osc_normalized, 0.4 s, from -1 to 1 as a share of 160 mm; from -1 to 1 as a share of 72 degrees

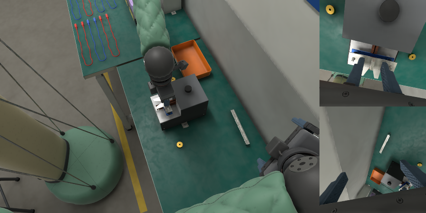R 898 -269 329, 22 56 -80, -61 -56 -56, 110. L 639 -11 132, 0 0 -100, 28 -96 0, 35. Base. Camera 666 -416 836, -6 47 -88, 99 -6 -10

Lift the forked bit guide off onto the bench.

[-0.001, 0.001, 0.001, 0.000, 0.000, 0.000, -1.00, -0.001, 0.004, -0.008, 0.000, -0.002, 0.000, 0.37, 0.000, 0.000, 0.001]
